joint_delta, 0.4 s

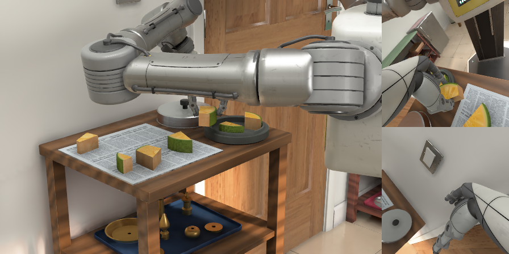R joints 72 85 -31 94 -95 92 -153, 585 -381 330, 0 0 -100, 100 0 0, 104, tips 9 -10 133, 25 112 135, 7 113 135, -11 113 131. L joints 84 25 -63 102 119 -79 -56, 451 -116 88, 1 1 -100, 86 52 1, 24, tips 14 -21 134, 16 -74 136, 7 -48 69, -11 -46 62. Torso joints 552. Camera -114 1210 546, 40 -86 -33, -91 -42 -1

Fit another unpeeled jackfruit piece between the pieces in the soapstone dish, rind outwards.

R506498500497500505499500 L543358500435529424391485t500494499i501506499m500500500r500500500 T495
